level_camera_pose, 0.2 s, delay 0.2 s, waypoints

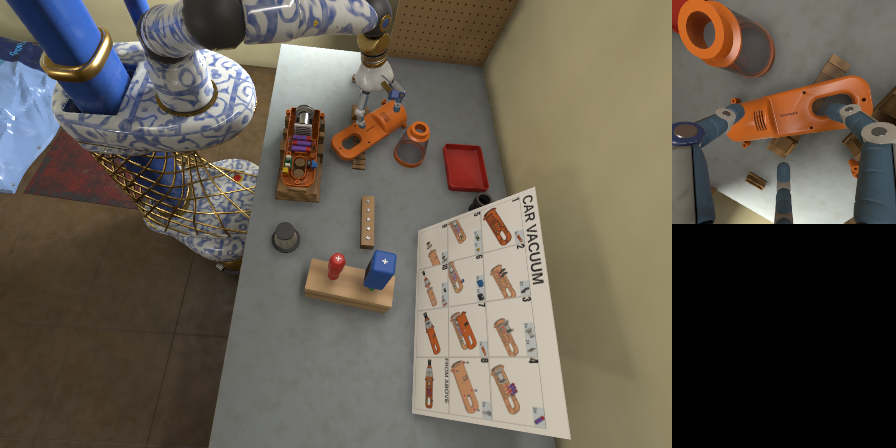R 161 686 680, 19 98 -2, -98 19 5, 99, tips 0 -58 146, 51 30 146, -48 27 147. Base. Camera 1582, 8 90 44, 100 -8 0
R540671420519598498402519505099t500500500i500500500m500500500 B500500500

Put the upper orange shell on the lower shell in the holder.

R536670418517599498419515557099i499499500m499501500 B500501500
